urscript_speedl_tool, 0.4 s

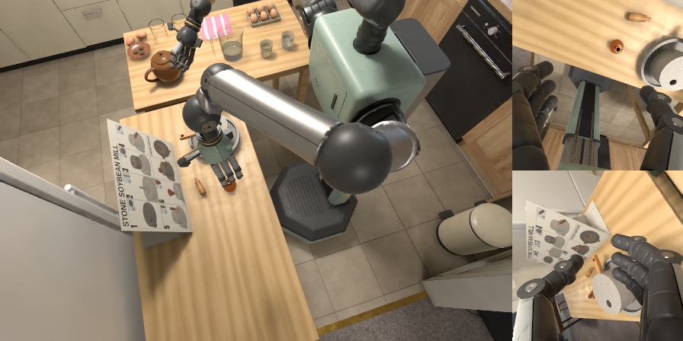R -343 813 822, -50 61 -61, 16 76 63, 33, tips 0 -26 145, 23 24 147, 0 24 147, -23 25 146. L -125 696 333, 1 100 0, -54 1 84, 102, tips 0 61 146, 23 -58 147, 0 -58 147, -23 -58 147. Base. Camera 1065, -3 91 41, 100 4 0

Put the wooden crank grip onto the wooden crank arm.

speedl(in_tool([0.000, 0.000, 0.000, 0.00, 0.00, 0.00]), a=5) # right
rq_move(189) # right
set_thumb([0.000, 0.000, 0.000]) # right
set_index([0.000, 0.000, 0.000]) # right
set_middle([0.000, 0.000, 0.000]) # right
set_ring([0.000, 0.000, 0.000]) # right
speedl(in_tool([0.035, 0.054, 0.114, 0.01, -0.02, -0.66]), a=5) # left
rq_move(103) # left
set_thumb([0.000, -0.021, 0.001]) # left
set_index([0.000, 0.035, 0.000]) # left
set_middle([0.000, 0.035, 0.000]) # left
set_ring([0.000, 0.035, 0.000]) # left
set_base([0.000, 0.000, 0.000])
